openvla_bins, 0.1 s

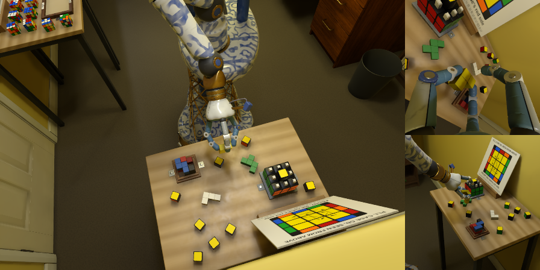R 73 33 801, 19 95 23, -81 29 -51, 42, tips 0 -30 146, 23 13 146, -26 15 146. Camera 879, -7 -47 -88

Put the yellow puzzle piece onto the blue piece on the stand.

110 133 127 121 129 127 48 128 128 128 128 128 128 128 128 128
